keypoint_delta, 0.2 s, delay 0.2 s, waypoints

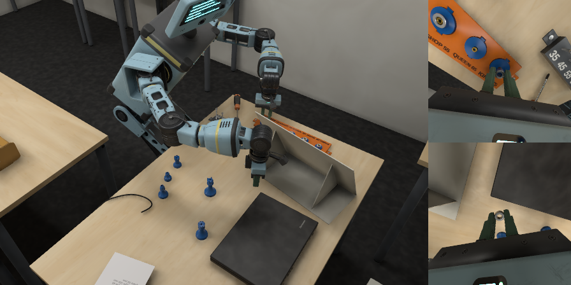R 157 1036 891, -1 100 -1, -9 -1 -100, 19. L 246 1113 1342, 0 100 0, -99 0 12, 19. Base. Camera 1898, 0 69 73, 100 0 0

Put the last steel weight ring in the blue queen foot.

R499500499499500483502500521 L500514502519500498481500502 B500500501
